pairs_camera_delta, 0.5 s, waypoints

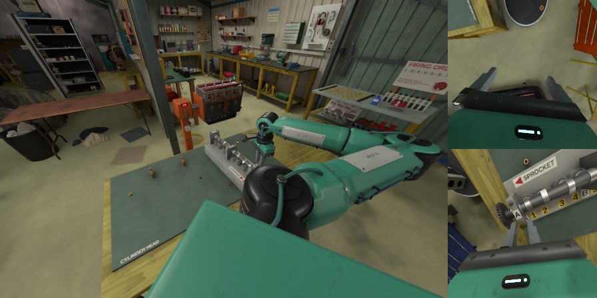R 171 59 716, 0 78 62, -34 -58 74, 22. L -420 213 -115, 1 79 62, 17 61 -78, 110. Base. Head -66 38. Camera 669, 0 -78 -62

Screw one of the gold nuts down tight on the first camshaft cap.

R: position x=+0 y=-1 z=-1 rotation rx=+0.0 ry=-50.6 rz=-40.3 | L: position x=+0 y=-1 z=+0 | base forward=+0 left=+0 turn_left=+0.0 | head pan=+0.1 tilt=+0.0
